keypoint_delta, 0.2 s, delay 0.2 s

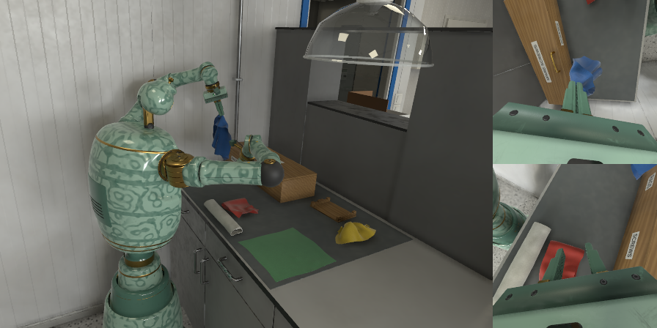R -13 577 1445, -29 83 48, 41 -35 84, 39. L -106 354 1685, 31 94 16, -95 32 -4, 1. Base. Camera 1644, 2 34 94, 100 -5 0

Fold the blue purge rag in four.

R501511521468472528488477518 L501499500504498505495502498 B500500500
